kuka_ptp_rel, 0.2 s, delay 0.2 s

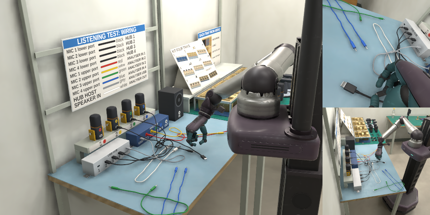R joints 107 86 56 107 -49 41 -68, 307 -219 38, -11 14 -98, 77 64 0, 7, tips 17 31 106, 18 63 108, 7 43 75, -10 40 66, -21 39 60. Torso joints 775. Base. Camera 87 1087 729, 26 -90 -35, -96 -27 -4

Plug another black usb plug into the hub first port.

PTP_REL {A1 -0.71, A2 -0.23, A3 -3.29, A4 0.83, A5 1.20, A6 -3.10, A7 -2.21}
GRIP(6.4)
